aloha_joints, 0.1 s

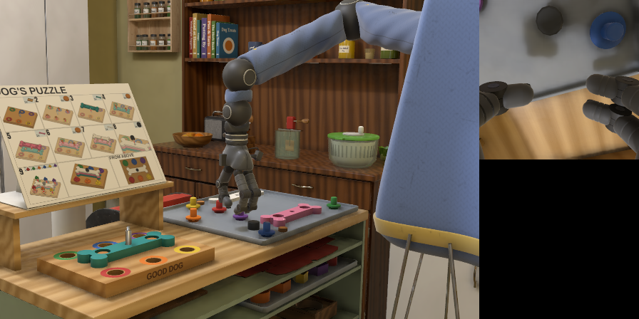R joints 105 34 -119 113 -66 4 9, 696 -154 955, 1 0 -100, -92 38 0, 52, tips 0 -38 161, 15 36 164, -15 37 164. Torso joints 766. Base. Camera -244 1116 1338, 58 -80 -15, -81 -59 1
[1.840, 0.587, -2.076, 1.968, -1.159, 0.063, 0.159, 0.34, 0.000, -0.038, 0.161, 0.015, 0.036, 0.164, -0.015, 0.037, 0.164, 0.766, 0.000, 0.000, 0.000]

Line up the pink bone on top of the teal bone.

[1.856, 0.674, -2.102, 1.990, -1.168, 0.054, 0.020, 0.34, 0.000, -0.038, 0.161, 0.015, 0.037, 0.164, -0.015, 0.037, 0.164, 0.766, 0.000, 0.000, 0.000]
